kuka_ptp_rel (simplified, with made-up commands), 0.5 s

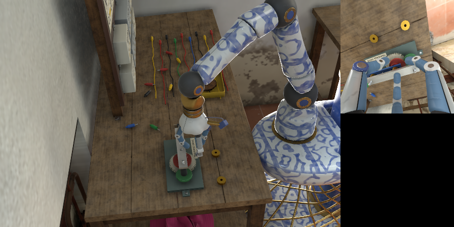R joints 12 13 31 107 -7 62 -11, 449 104 128, -1 0 -100, 84 54 -1, 41, tips 0 -28 146, 25 14 146, -25 14 146. Torso joints 399. Base. Camera 605 931 1037, -8 -74 -67, -98 18 -8

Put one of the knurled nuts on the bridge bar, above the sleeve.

PTP_REL {A1 -1.14, A2 -1.55, A3 6.71, A4 9.95, A5 -1.59, A6 -8.15, A7 -25.99}
GRIP(40.9)
